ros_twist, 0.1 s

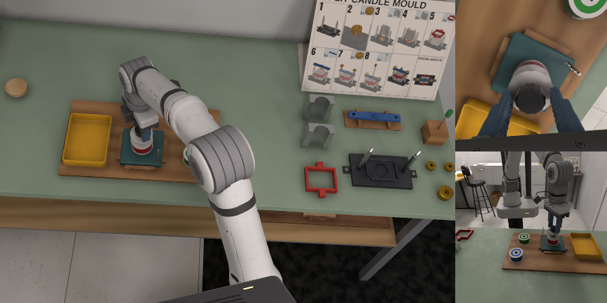R 601 226 912, 1 0 -100, -93 -36 -1, 43. Camera -159 242 2084, 49 -17 -85, -15 -98 11

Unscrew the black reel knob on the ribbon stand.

twist: {linear: {x: -0.004, y: -0.002, z: -0.006}, angular: {x: 0.06, y: 0.02, z: -2.09}}
gripper: {position: 0.043}
